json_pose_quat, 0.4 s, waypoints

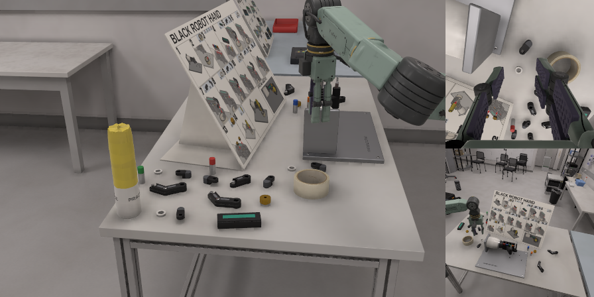R 574 97 161, 0 -1 -100, -65 76 -1, 44. Base. Camera 164 1204 609, 48 -77 -43, -85 -52 -2
{"arm": {"position": [0.574, 0.097, 0.161], "rotation": [0.001, 0.349, -0.937, 0.004], "gripper": 0.044}, "base": [0.000, 0.000, 0.000]}

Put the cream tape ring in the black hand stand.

{"arm": {"position": [0.556, 0.181, 0.084], "rotation": [-0.002, 0.318, -0.948, 0.001]}}
